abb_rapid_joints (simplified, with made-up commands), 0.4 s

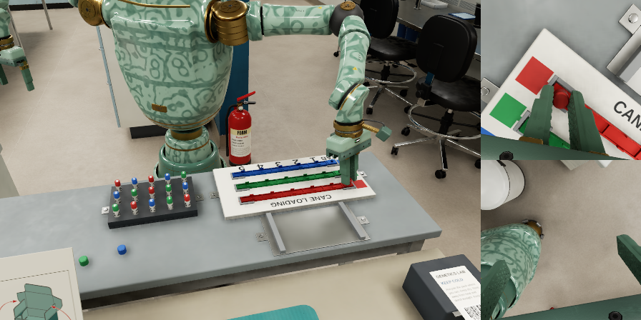R joints 14 124 -26 130 -91 64 -171, 319 -430 966, 0 0 -100, 0 -100 0, 110. L joints 80 108 -92 101 102 -73 -103, 296 653 889, 11 19 -98, 87 -49 0, 17. Torso joints 290. Base. Camera 1077 692 1457, -75 -32 -57, -39 92 0
T_ROB_R: MoveAbsJ [14.2,123.6,-26.0,130.3,-91.0,64.3,-171.5], v10, fine, tool0;
T_ROB_R: g_MoveTo 110.0;
T_ROB_L: MoveAbsJ [80.4,108.5,-91.8,100.7,101.9,-73.3,-103.0], v10, fine, tool0;
T_ROB_L: g_MoveTo 16.7;
Set_torso [290.4];
Set_base [0.0,0.0,0.0];

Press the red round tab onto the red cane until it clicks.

T_ROB_L: MoveAbsJ [80.5,108.6,-91.0,100.3,102.6,-74.3,-103.3], v10, fine, tool0;
T_ROB_L: g_MoveTo 25.9;
